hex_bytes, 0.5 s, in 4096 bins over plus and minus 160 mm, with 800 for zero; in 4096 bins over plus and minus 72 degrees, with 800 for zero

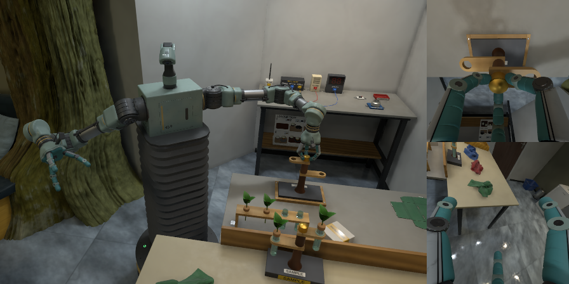R -540 703 951, 66 45 -61, -70 6 -71, 142, tips 0 -82 147, 71 41 147, -71 41 147. L 473 820 1276, 1 100 0, -94 1 -35, 27, tips 0 22 145, 16 -12 145, -20 -10 145. Base. Camera 1058, 1 50 86, 100 -2 0

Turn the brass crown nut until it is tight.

800800800800800800000800800800800800800800800800800800800800800800EA28008008008108207FD80D7E6800800800800
